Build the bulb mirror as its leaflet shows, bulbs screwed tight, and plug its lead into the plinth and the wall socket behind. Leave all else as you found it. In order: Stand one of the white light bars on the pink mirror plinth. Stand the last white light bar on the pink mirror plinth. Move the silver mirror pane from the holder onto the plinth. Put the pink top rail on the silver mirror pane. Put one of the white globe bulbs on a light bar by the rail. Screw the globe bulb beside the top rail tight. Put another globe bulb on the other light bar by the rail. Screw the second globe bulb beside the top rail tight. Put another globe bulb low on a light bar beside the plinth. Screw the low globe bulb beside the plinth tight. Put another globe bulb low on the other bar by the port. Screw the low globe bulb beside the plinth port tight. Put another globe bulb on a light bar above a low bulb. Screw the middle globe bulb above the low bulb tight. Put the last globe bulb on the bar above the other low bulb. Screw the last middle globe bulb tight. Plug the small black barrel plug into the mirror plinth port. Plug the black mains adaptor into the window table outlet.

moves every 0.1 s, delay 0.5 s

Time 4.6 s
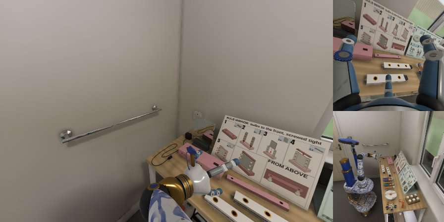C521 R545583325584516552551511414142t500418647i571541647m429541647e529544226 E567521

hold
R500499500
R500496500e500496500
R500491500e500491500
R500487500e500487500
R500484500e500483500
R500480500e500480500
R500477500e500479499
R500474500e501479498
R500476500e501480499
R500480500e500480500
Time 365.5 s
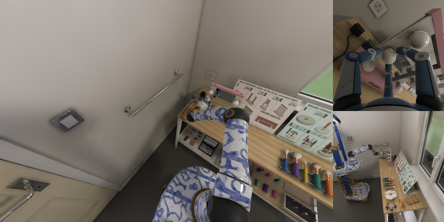C550 R585660416565506576566447447042t500471646i525514646m475514646e572596322 E522550

R501500499464498455500e479493501
R500500500463498456500
R500499500463499455500
R500499500464500455500
R500500499465500455500
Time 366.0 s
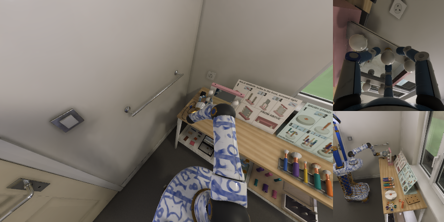C550 R584660417563501577493401507042t500471646i525514646m475514646e558593325 E522550

R500500499465500455500e478502500
R500501500464500454500
R500500500467500457500
R499500500480500474500
R499500500493500491500
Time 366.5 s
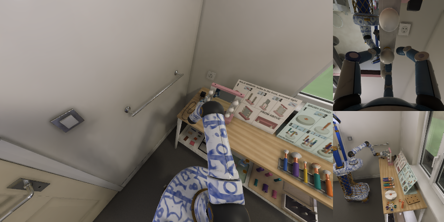C550 R585660417561501579430455555042t500471646i525514646m475514646e545590325 E522550

hold
hold
Rt500502500i498499500m502499500
Rt500505500i496498500m504498500
hold
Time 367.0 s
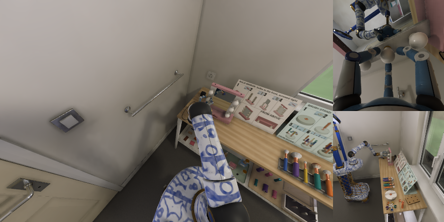C550 R585660417561502579434556550042t500471646i525514646m475514646e534591325 E522550

Rt500499500i496498500m504498500
Rt500499500i496498500m504498500
Rt500499500i496498500m504498500
Ri496498500m504498500
Ri500501500m504497500
Rt500501500i499499500m501499500
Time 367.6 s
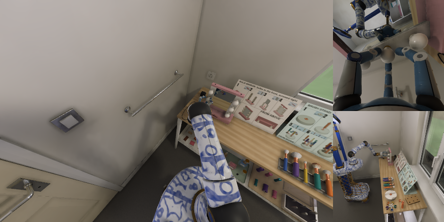C550 R585660417561502579434557550036t500474647i522513646m478513646e534591325 E522550

Rt500505498i493496497m506497497
Rt500509497i489493495m509495495
hold
R501499499502501503500
R501499498515501519500
R502498498529501537500
R502499498534501544500i489494495m508494496e527496501
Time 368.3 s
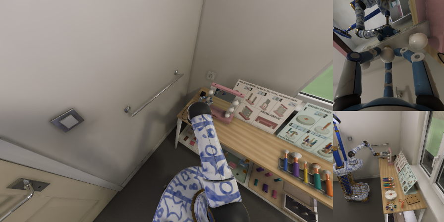C550 R584660417561502579434557550030t500473647i519511647m483510647e534591325 E522550

R501500499536501546500t500509497i488493494m509493495
R501500499536501546500t500510496i487492493m511492494
R501501499536500546500i487491493m512492494
R500501500536500546500
R500501500535500546500e529503498
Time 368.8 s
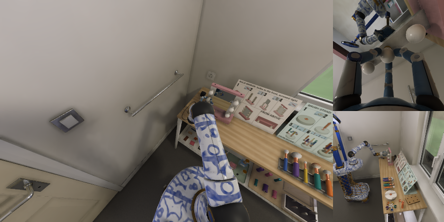C550 R585660416562501579423523560028t500474646i518511647m484510646e538590325 E522550

R500502500536500546500
R500502500536500546500
R500502500535500546500
R499502501535500545500
R499502501536500546500e527514496
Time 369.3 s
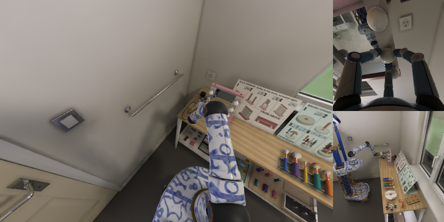C550 R585659416562501578450423541027t500474646i517511646m484510646e551590325 E522550

R499501501536500546500
R499501500536500546500
R498501500536500546500e528520493
R498500501536500545500
R498499501536500545500
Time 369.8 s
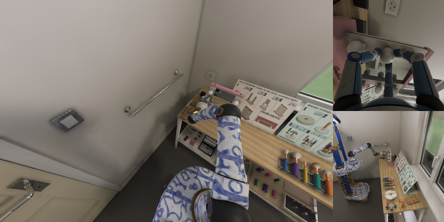C550 R585659416563501578532409476027t500474646i517511646m484510646e566593324 E522550

R498499500537500545500
R498498500537500546500
R499498500536501545500
R499498500534501542500
R499499499521500525500m513490493
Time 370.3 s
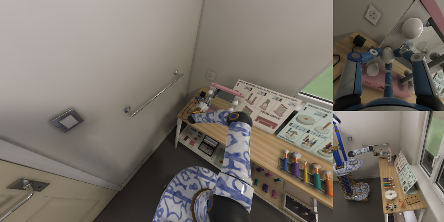C550 R585660416563502578578496438028t500474646i517511646m483510646e581603320 E522550

R499499499508500508500
hold
hold
hold
Rt500507498i491493496m510492495
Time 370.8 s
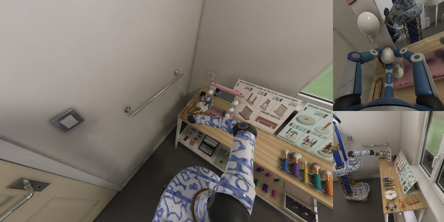C550 R585660416562502578538587467028t500475646i517511646m483511646e591617315 E522550

Rt500502499i497497498m503497498
Rt500499500i501500500m499500500
Rt500499500i501501500m499501500
Rt500498500i501501500m499501500
Rt500497500i502500500m498500500
Ri503501499m498500499
Rt500499500i503501499m498499499
Rt500502500
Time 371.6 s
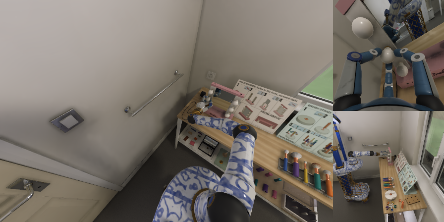C550 R585660416562501578531591473030t500474646i518512646m482512647e592619314 E522550

Ri501500500
R500500500498499497500t500501500
R500500500485499481500i502501500m497502500
R500500500471499463500t500499500m496502500
R499500500466499456500t500498500i502501500e483473510
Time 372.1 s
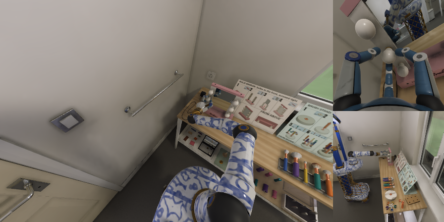C550 R585660416562501578531591473037t500471646i521514646m479514647e592619314 E522550

R499500500465499454500m498500500
R499500500465500455500
R499500500464500454500
R500500499464500455500i501500500e478480507
R500500499464500455500
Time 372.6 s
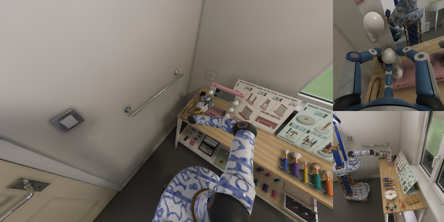C550 R585660416562501579556570456039t500472646i524515646m476515646e589613316 E522550

R500500499465500455500
R500500500465500455500
R500500500465500455500
R500499499465500456500
R499499499465500455500e477490502
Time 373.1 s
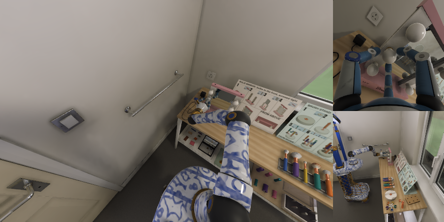C550 R585660416561500579575467443042t500471646i525515646m474515646e577600321 E522550

R499499500465500454500
R500500500465500455500
R500499500465500455500
R499500499465500454500
R499500499465500454500e476500501
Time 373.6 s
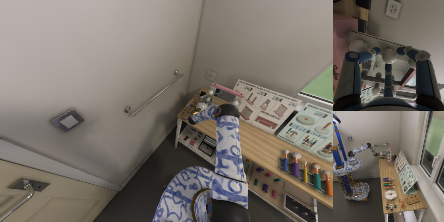C550 R585661416560501580519403487043t500471646i525515646m474515646e562592324 E522550

R500500500465501454500
R500500500465500455500
R499500500464500454500
R500500500468500458500
R500500500481500474500
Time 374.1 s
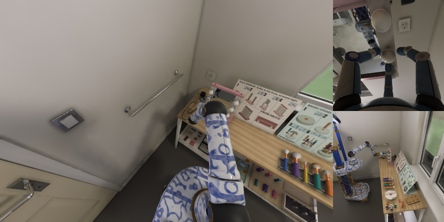C550 R585660416560501580434445551043t500471646i525515646m474515646e547589325 E522550

R499500500493500491500
hold
R500499500
Rt500501500i499499500m502499500
Rt500504500i497498500m504498500
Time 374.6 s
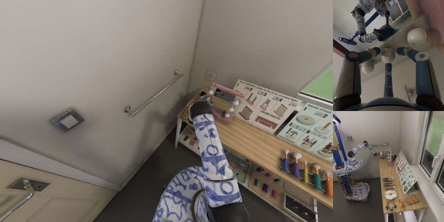C550 R585660416561502579427540555043t500471646i525515646m474515646e534590325 E522550

hold
Rt500504500i497498500m504498500
Rt500504500i497498500m504498500
Rm504498500
Rt500499500i497498500m504498500
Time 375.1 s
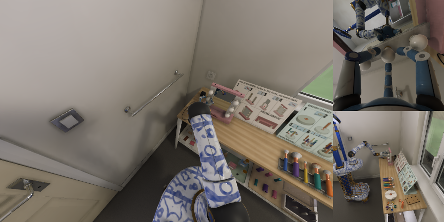C550 R585660416561502579434557549041t500471646i525515646m475514646e533590325 E522550

Ri497498501m499500500
Rt500501500i501500500m501499499
Rt500506499i495497498m507496497
Rt500509497i491495495m511494495
hold
R500500500503501503500
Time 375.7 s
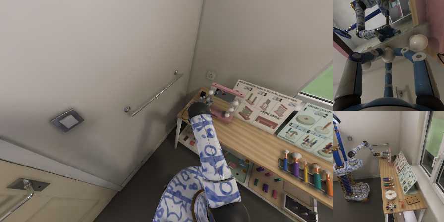C550 R585660416561502579434557549032t500475646i520512647m480511647e533590325 E522550

R500500500515501519500e513498501
R501499501529501537500i492496497
R502499501535501545500i491496496m510494496
R501500500535501546500t500508497i490495496m511493495
R500500500535501546500t500510496i488494495m512492494
R500500500535500545500m513492494e527501500
R501500500536500546500
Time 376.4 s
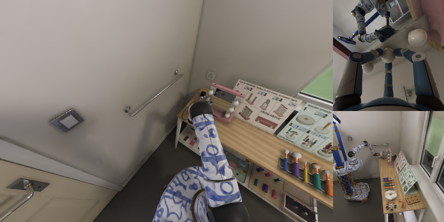C550 R585660416562501579426534558029t500477646i520511646m482511646e535590325 E522550

R501500500536500545500
R500500501536500545500
R500500501535500545500
R500500500536500546500e528508497
R500500500536500546500
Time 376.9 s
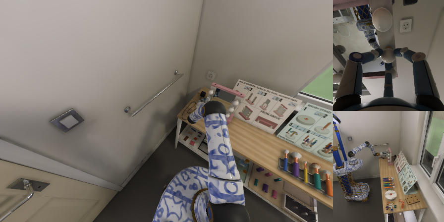C550 R585660416562501578444430546028t500477646i519511646m482511646e548589325 E522550

R501500500536500546500
R500500501536500545500
R500500501536500545500e528517494
R500500500535500545500
R500500500536500545500
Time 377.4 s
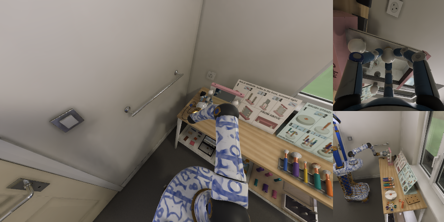C550 R585660416562501578525405482028t500477646i519511646m482511646e562592324 E522550

R499500500536500545500
R500500500536500545500
R500499500536500545500
R500499500536501545500
R500499500534501542500e517530489
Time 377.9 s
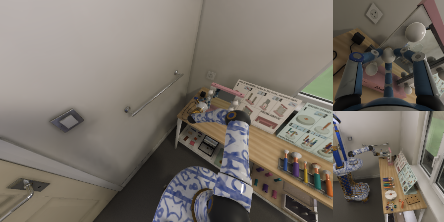C550 R585660417562502578578486439028t500477646i519511646m481511646e577600321 E522550

R500500500521500526500
hold
R500500500
R500499500i490495495m512492494
Rt500510496i488494495m513491493
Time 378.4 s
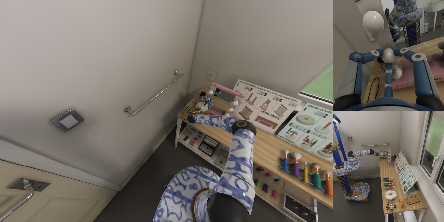C550 R585660417563502578544582463028t500478646i519511646m482511646e589613316 E522550

Rt500506497i493496497m509494496
Rt500502499i497498499m503498499
Rt500499500i501500500m499500500
Rt500499500i501500500m499500500
Rt500498500i501501500m499501500
Rt500497500i502501500m498501500
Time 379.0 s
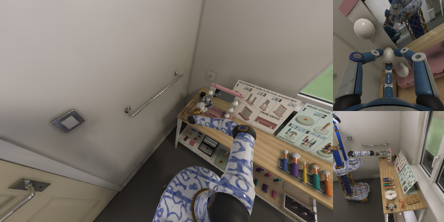C550 R585661417562502578531591473030t500477646i520512646m481512646e592620314 E522550

Rt500496500i503502500m497502500
hold
Rm497501500
Rt500499500i502500500
R500500500498500497500t500499501m498500500
R500500500485500481500
R499500500472499463500
R499499500466499455500t500499500
R500500500464500454500
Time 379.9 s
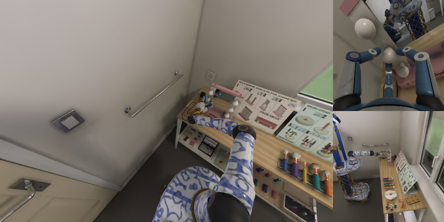C550 R585661417562502578531591474039t500472646i524514646m477514647e592620314 E522550

R500500500464500454500
R499499500464500454500
R499499500465500456500
R500500500464500455500e478483506
R500500499464500455500
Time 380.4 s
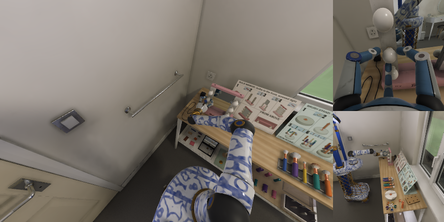C550 R585661417562500579567553448042t500471647i525514646m475514647e586611318 E522550

R500500499465500455500
R500500500465500455500
R500500500465500455500
R500499500465500455500
R500499499465501455500e476493502
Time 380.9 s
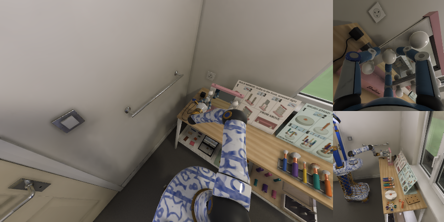C550 R585662417561500579567446448042t500470647i525514646m475514647e573599323 E522550

R499499499465501454500
R500500500464501454500
R500500500464500454500
R499500500465500455500
R499499500465500454500e477500500
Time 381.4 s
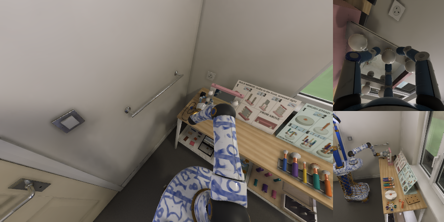C550 R585662417560500580492400506042t500470647i525514646m475514647e558593325 E522550

R500500500465501454500
R501500499464501453500
R499500500467500457500
R499500500480500474500
R500500500493501491500
